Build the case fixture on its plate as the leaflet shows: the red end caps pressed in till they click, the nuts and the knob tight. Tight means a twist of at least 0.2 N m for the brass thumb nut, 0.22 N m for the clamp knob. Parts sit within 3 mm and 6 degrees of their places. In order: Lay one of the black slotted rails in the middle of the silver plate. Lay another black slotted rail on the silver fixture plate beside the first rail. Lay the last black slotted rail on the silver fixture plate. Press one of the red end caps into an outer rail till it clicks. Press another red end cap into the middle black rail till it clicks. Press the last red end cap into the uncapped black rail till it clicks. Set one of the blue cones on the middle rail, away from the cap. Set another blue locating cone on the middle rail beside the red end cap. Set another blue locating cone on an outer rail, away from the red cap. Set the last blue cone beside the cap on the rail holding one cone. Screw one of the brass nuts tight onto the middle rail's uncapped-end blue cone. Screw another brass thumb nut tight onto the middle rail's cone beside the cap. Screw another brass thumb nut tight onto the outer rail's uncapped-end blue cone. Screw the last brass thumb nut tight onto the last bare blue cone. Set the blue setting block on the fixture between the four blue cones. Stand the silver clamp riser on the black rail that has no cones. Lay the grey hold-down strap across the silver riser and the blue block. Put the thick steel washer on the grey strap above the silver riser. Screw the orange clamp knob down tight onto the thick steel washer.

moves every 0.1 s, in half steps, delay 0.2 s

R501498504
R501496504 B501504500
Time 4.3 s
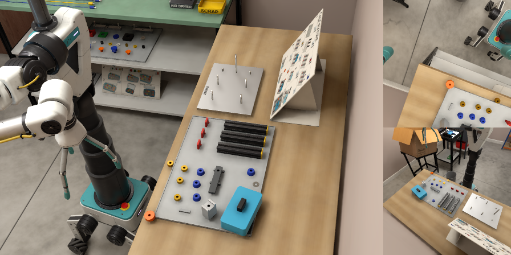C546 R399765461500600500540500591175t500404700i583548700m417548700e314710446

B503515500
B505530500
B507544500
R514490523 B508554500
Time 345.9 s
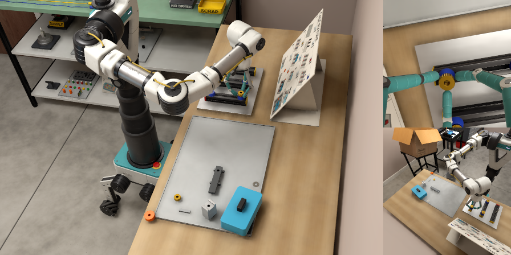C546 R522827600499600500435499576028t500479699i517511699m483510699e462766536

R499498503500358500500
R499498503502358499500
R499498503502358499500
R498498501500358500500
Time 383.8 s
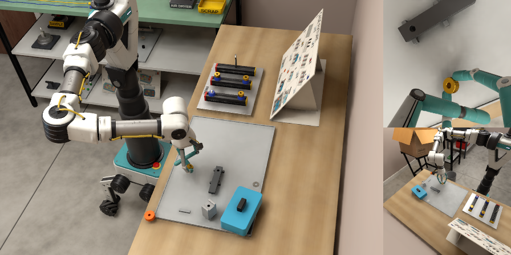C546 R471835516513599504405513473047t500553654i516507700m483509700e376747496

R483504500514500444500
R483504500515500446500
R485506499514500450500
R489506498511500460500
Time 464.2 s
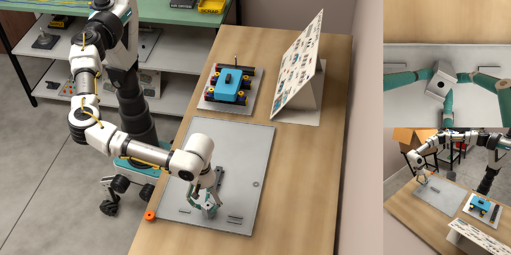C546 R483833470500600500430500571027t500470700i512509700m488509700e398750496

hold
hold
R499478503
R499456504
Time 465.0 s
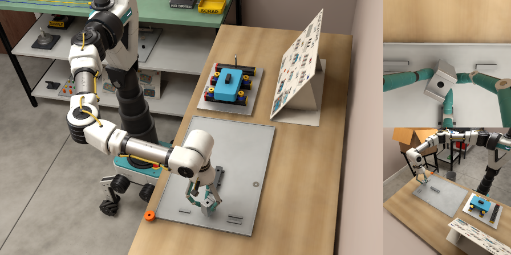C546 R483827470500600500430500571026t500470700i512508700m488508700e397749496

R510398571500476500500
R515422597500468500500
R517452615501462502500e509482501
R520474624501458502500
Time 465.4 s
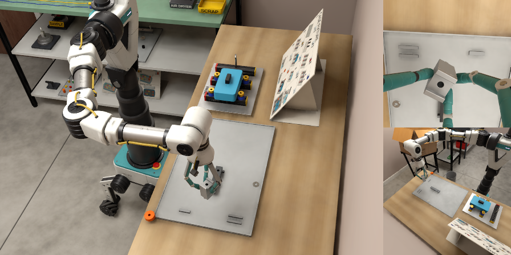C546 R484808476501600500425501567026t500470700i512508700m488508700e397743497

R522488630501456502500
R521496633502456499500
R520496631502456499500
R520496631502456499500
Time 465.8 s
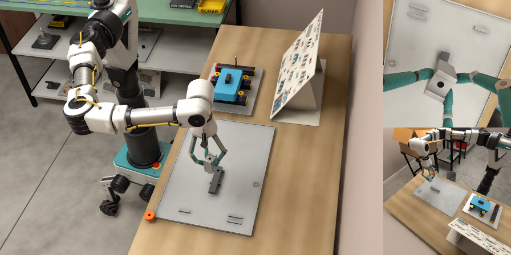C546 R488802496500600500411500546026t500470700i512508700m488508700e399740497

R521496633500456500500e543494508
R521496633500456500500e548492511
R520496631500456500500e553490513
R520496631502456499500
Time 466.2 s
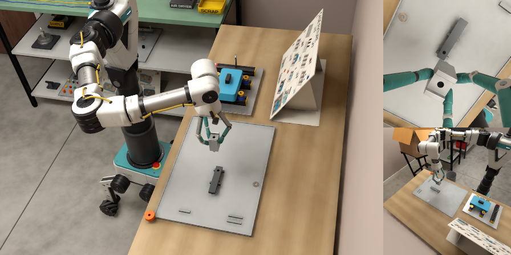C546 R491802519500600500402500521026t500470700i512508700m488508700e406740498

R520496631502456499500
R520496631502456499500
R520496631500458500500
R520496631500458500500
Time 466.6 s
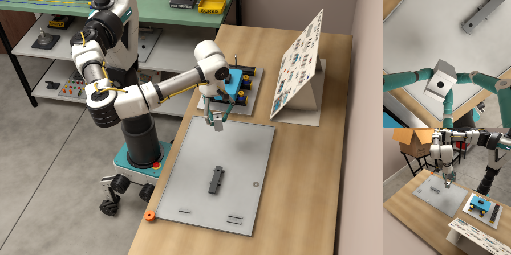C546 R495802542500600500400500494026t500470700i512508700m488508700e417738502

R520496631500456500500
R520496631502456499500e582494548
R520496631502456499500e579494551
R520496631502456499500e579492557
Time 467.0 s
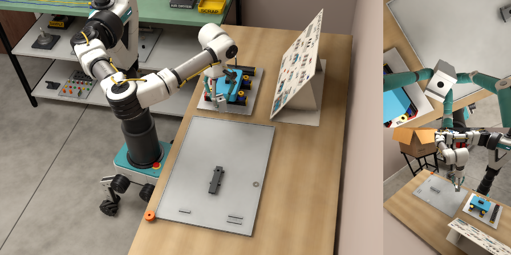C546 R499802565500600500405500468026t500470700i512508700m488508700e432737508

R520496631502456499500
R520498631500456500500
R520498629500458500500
R520498629500456500500
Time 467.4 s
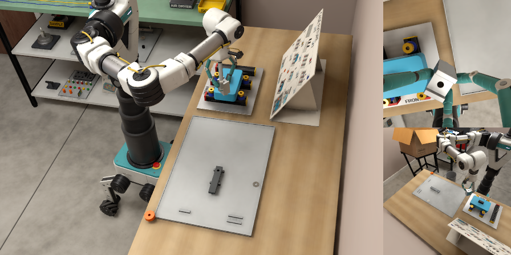C546 R503801587500600500418500443026t500470700i512508700m488508700e447736519

R520496631502456499500
R520496631501456497500
R520496631501458497500
R520496629501458497500
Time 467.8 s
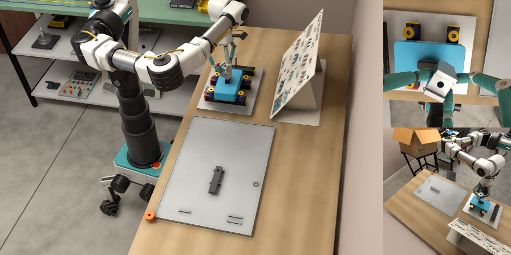C546 R507802610499600500436500423026t500470700i512508700m488508700e461735534

R518496625502458499500
R517498615502460499500
R513498591500468500500
R508498565499478498500
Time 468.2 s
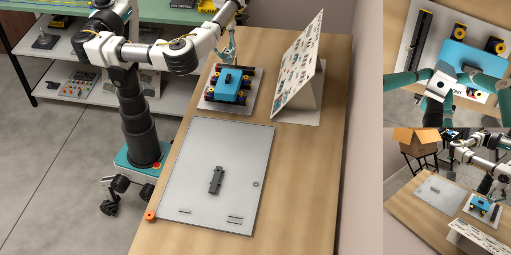C546 R510801632500600500458500409026t500470700i512508700m488508700e472735553

R504496537
hold
hold
R498498501502500499500
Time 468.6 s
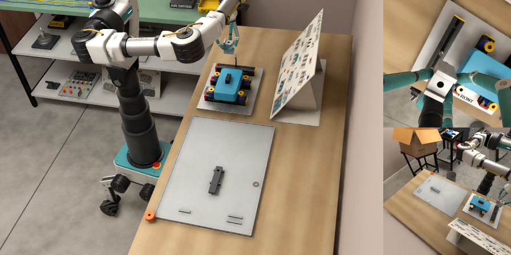C546 R512801645500600500473500404026t500470700i512508700m488508700e477735564

hold
hold
hold
hold
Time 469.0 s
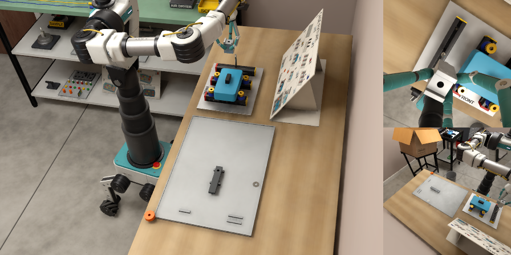C546 R513801646500600501473501404026t500470700i512508700m488508700e477735564

hold
R498500501
hold
hold
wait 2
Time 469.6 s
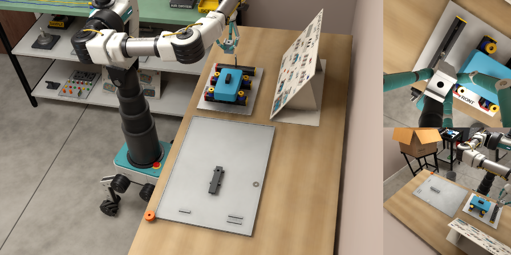C546 R513802646500600501473501404026t500470700i512508700m488508700e477735564

R501498504
R506500506498500501500
R509500507
R511502507
R510500505
R510502505498500501500
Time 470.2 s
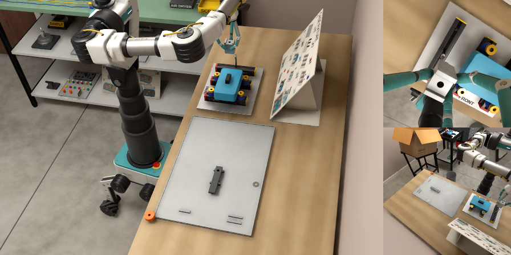C546 R514802646500600500473500404026t500470700i512508700m488508700e477735565

R510500505
R511502507
R509500507
R510502505
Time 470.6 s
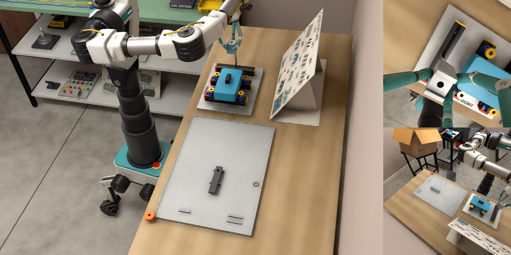C546 R516803646499600499473499404026t500470700i512508700m488508700e477736567

R510500505498500501500
R510502505
R511502507
R511502507
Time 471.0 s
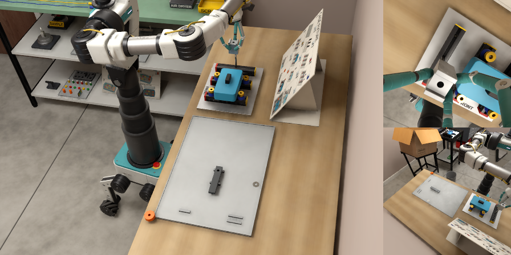C546 R518803647499600499473499404026t500470700i512508700m488508700e478736568

R506504504
R501508504
R499510503
R499512503
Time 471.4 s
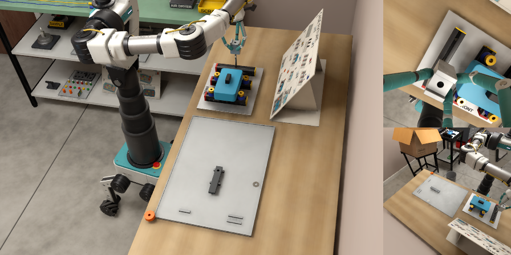C546 R519804647499600499473498404026t500470700i512508700m488508700e478736570

R499512503498502501500
R499512503
R499512503
R498510501
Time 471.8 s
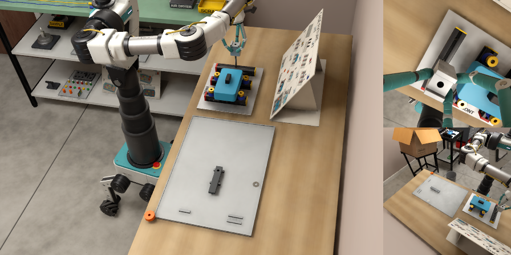C546 R519807647498600498473498404026t500470700i512508700m488508700e479738570

R498510501
R499510503
R499512503
R497512503
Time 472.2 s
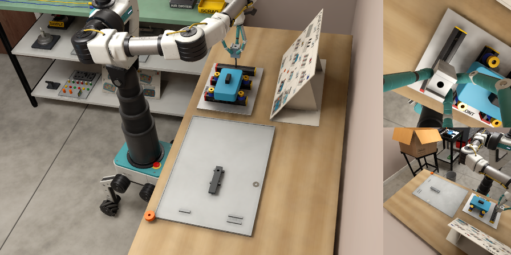C546 R519809647498600498472497404026t500470700i512508700m488508700e479739570

R497512503
R499512503
R499512503
R499512503
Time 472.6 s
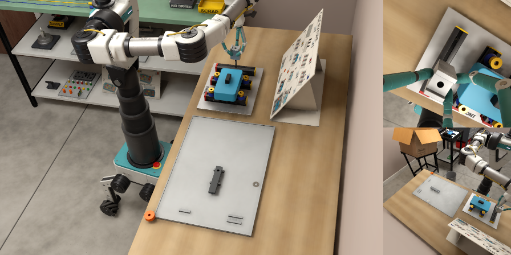C546 R519812647498600498472497404026t500470700i512508700m488508700e479740570

R499512503
R499512503
R499510503
R499510503
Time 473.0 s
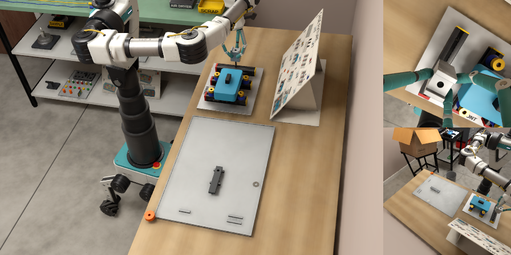C546 R519814647498600498472497404026t500470700i512508700m488508700e479741570

R499510503
R497512503
R497512503
R498512501
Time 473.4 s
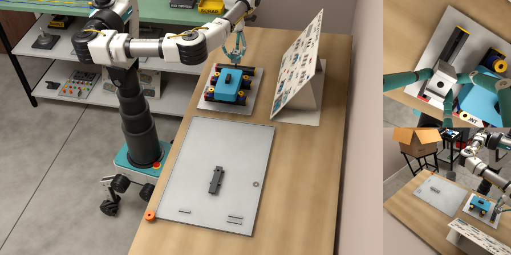C546 R519817647498600498472497404026t500470700i512508700m488508700e479743570

R498512501
R499512503
R499512503
R499510503
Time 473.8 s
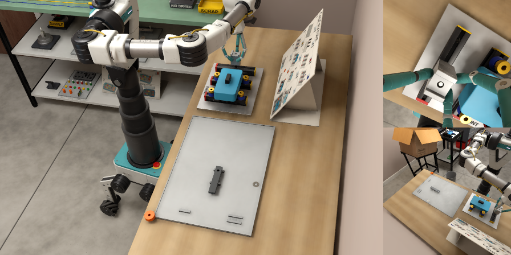C546 R519819647498600498472498404026t500470700i512508700m488508700e479744570

R499512503
R499512503
R499512503
R499510503
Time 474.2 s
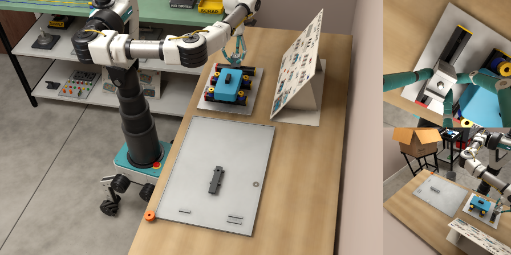C546 R519822647498600498472497404026t500470700i512508700m488508700e479745570

R498510501
R498510501
R499506503
R499502503
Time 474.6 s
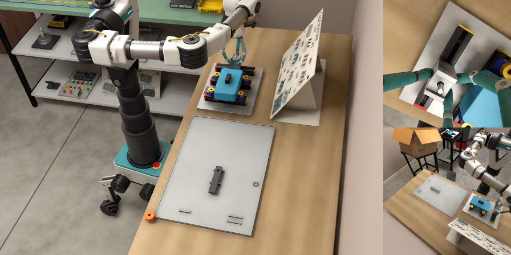C546 R519824647498600498472497404026t500470700i512508700m488508700e479747570

R499498503
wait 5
Rt500501500i500499500m500499500
Rt500501500
Rt500499500i501500500m499500500
Ri501500500m499500500
Rt500499500i502500500m498500500
Rt500498500i503501500m497501500
Rt500495500i507503500m493503500
Rt500490500i517508500m483508500
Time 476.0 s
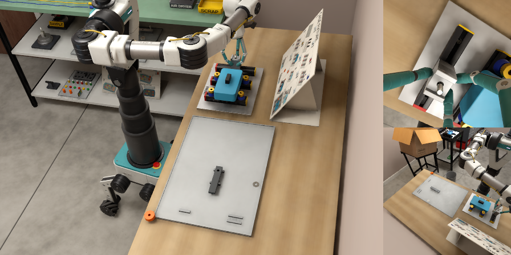C546 R519825647498600498472498404029t500468700i512510700m488509700e479747570

Rt500493500i515507500
Rt500498500m490505500
Rt500503500
Rt500505500
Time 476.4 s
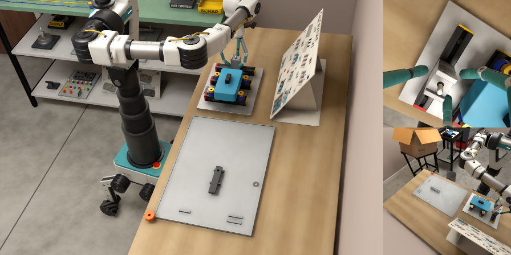C546 R519825647498600498472498404056t500459700i527516700m473516700e479747570

R499496503t500505500
R499480503
R498460501
R496430495500502500500
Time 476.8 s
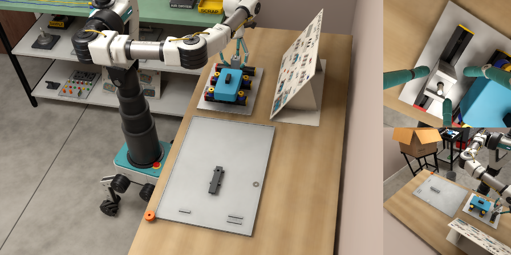C546 R519825647498600498472497404058t500464700i530518700m470517700e479747570

R494412483500506500500
R486422448499516498500
R480448414499526498500
R474474384500534500500
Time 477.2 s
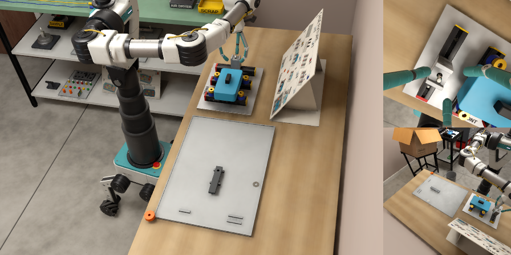C546 R519815646498600498471498404057t500465700i530518700m470518700e479742569

R473488374500538500500
R471496375500538500500
R471498375500538500500
R472500376500538500500
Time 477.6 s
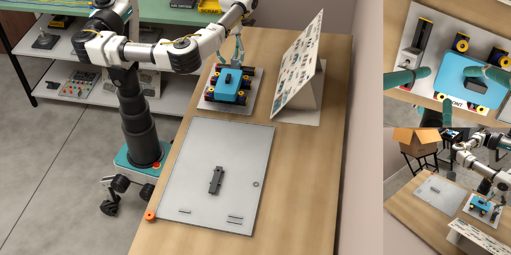C546 R516808628499600498454498411057t500465700i530518700m470518700e472738552

R474498376498538501500
R474498376498538501500
R474498376498538501500
R472498376500540500500
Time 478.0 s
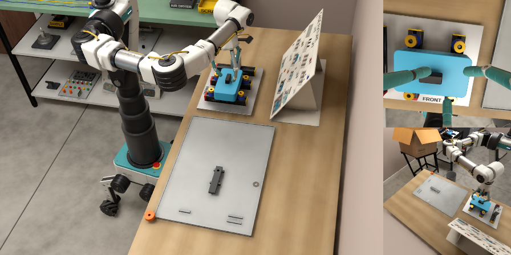C546 R511808606500600499435499424057t500465700i530518700m470518700e461739533

R472500376500540500500
R472498376500538500500
R472498376498538501500e410500436
R473498374498538501500
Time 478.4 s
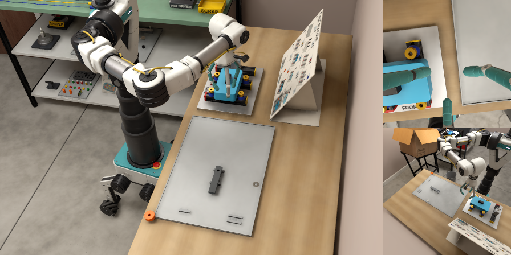C546 R506808583500600500418500442057t500465700i530518700m470518700e446740518

R474498376498538501500
R474498376500538500500
R474498376500538500500
R473498374500538500500
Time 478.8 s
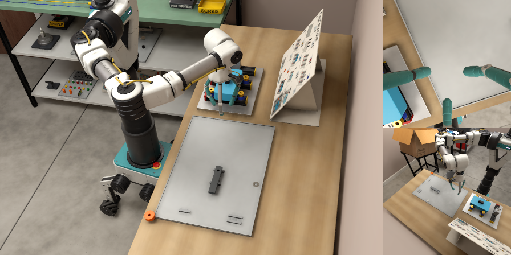C546 R502808560500600500407500463057t500465700i530518700m470518700e431740508

R471498375498538501500
R472498376498538501500
R472498376498538501500e434500481
R474498376499538498500
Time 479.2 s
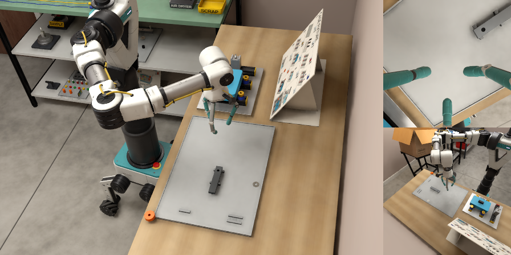C546 R497808537500600500401500486057t500465700i530518700m470518700e416742501

R474504376499538498500
R474522384499536498500
R476546394498534501500
R482572419498526501500
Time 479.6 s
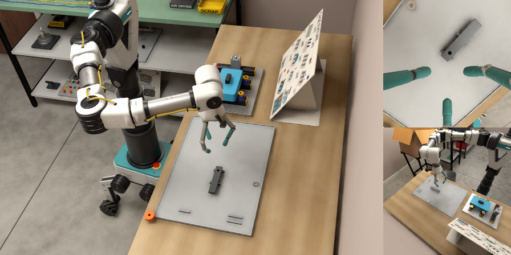C546 R492809515500600500400500509057t500465700i530518700m470518700e405742498

R488588447498518501500
R494580477
R497560492
R498532501
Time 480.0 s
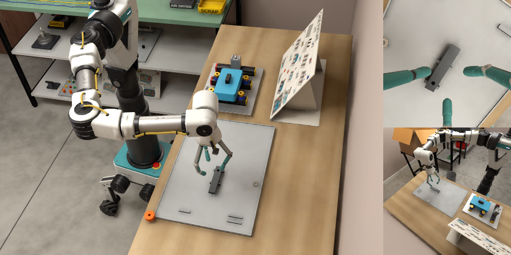C546 R489820499500600501403499526057t500465700i530518700m470518700e400747497

hold
hold
hold
hold
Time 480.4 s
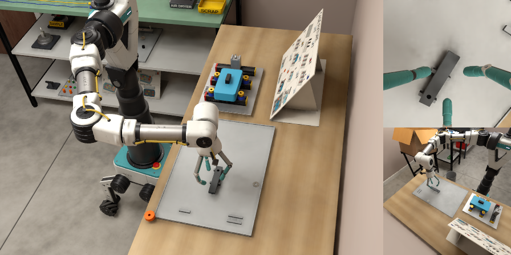C546 R489828498500600500404500527057t500465700i530518700m470518700e400749497

hold
hold
R501494502
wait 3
R498514507t500504500i497498500m503498500
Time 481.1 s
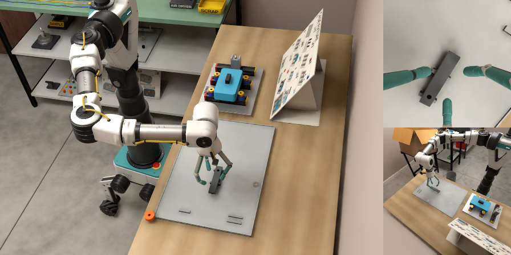C546 R489828498500600500404500527057t500465700i530518700m470518700e400749497

R499532509t500505499i496497499m505497499
R499544509t500513497i485491496m515491496e504510501
R500542506t500502500i499499500m501499500
R499534504i501501501m498501501
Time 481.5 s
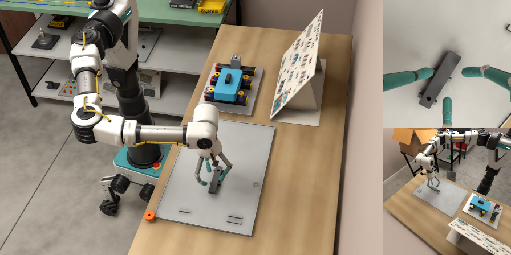C546 R489832498500600500404500527048t500470700i527515699m474515699e400750497

R499524504t500495501
R497514503t500498500
hold
hold
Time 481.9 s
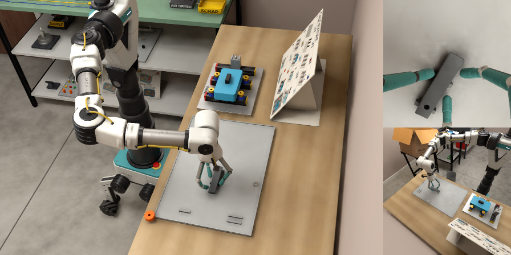C546 R489838499500600500404500527046t500471700i525515699m475515700e401752497

hold
Rt500510500i492495500m508495500
hold
Rt500511500i493496500
Rt500514498
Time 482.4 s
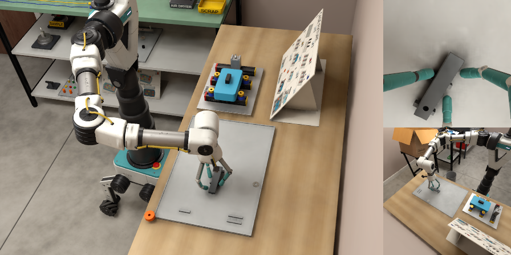C546 R489838499500600500404500527043t500472700i524514699m476514700e401752497

R497498503500500500500t500515497i498499500m502499500
Rt500518496i498498500
Rt500519494i497497499m503497499
Ri497495499m504495498
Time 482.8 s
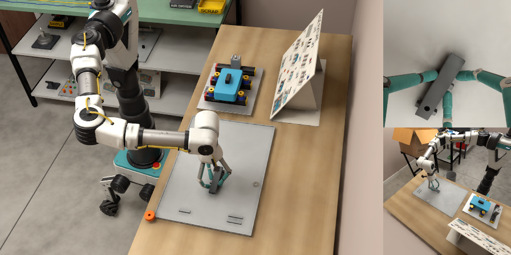C546 R490838498501600500404501527031t500477701i518511700m482511700e401752497

Ri496493498m504493497
Ri496491498m504492497
Ri496490497m504490497
hold
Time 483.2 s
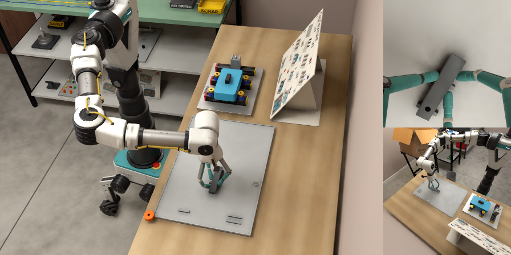C546 R490838498501600500404501527029t500479700i517512700m483512699e401752497

hold
R495480504
R496456506
R496420508
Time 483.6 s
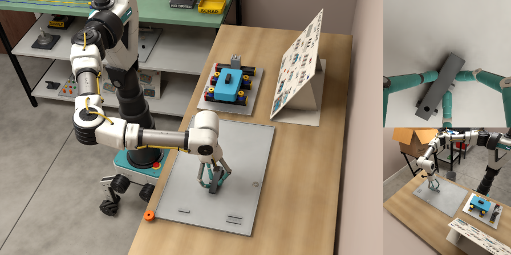C546 R490838498501600500404501527028t500478700i517510699m483510699e401752497

R498394513t500502499i500499501m500499501
R505380532t500503499i500498501m500498502
R507386557t500504499i500497501m500497502
R512410589t500507498i499495500m501495501
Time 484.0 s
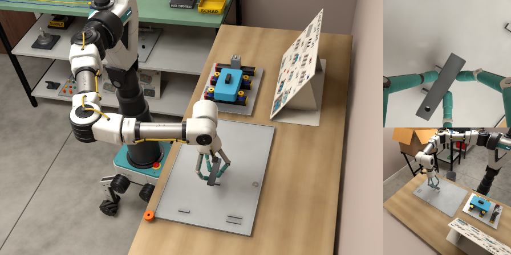C546 R489825499501600500404501527030t500478700i518512700m482512700e400749497

R516438613t500508498i499494499m502493499e530476507
R520466629t500510497i498492497m502492496e541484509
R519484633e551488512
R518494636
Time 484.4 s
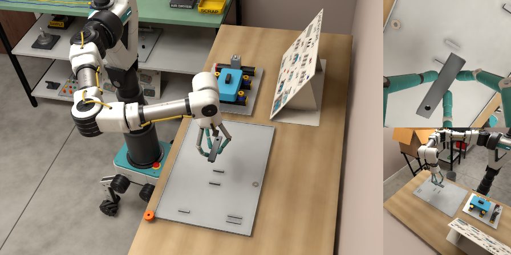C546 R492810515501600500404501527029t500478700i518511701m482511701e403743498

R518496638t500504500i500499500m500499500
R518496638t500506499m501499500
R518498638t500508499
R518496638t500510498i499497501m502496500
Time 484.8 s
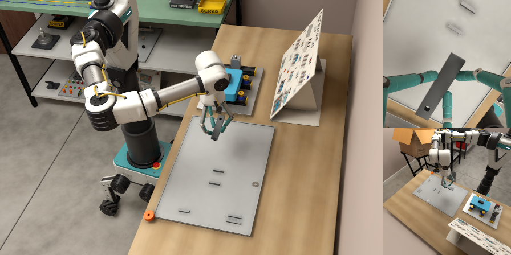C546 R495809538500600499404500527030t500478700i518511699m482511699e413741500

R518498638t500511497i498495500m502494500e578490536
R518496636i498492499m502491499
R520498635
R520498637
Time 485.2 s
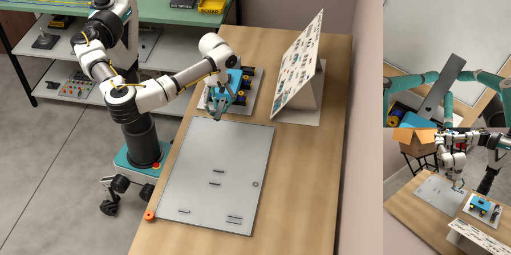C546 R498809562500600499404500527029t500480700i518512701m482512701e428740506

R518498638t500501500i500497499m501498499
R518496638t500502499i500496498m501496498
R518496636t500503498i500494497m502495497
R518498636501500497500t500506497i499494497m502494497
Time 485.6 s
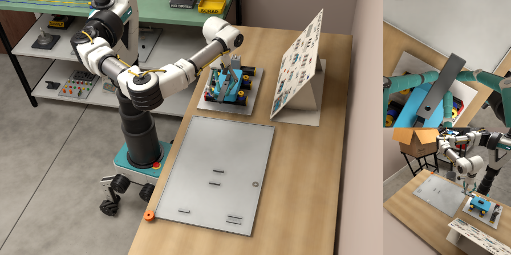C546 R502809586500600499404500527030t500478700i518512700m482512700e444739516

R518498636t500509496i499494498m502494497
R518498636t500512496i498495500m501494499
R518498636
R518498631
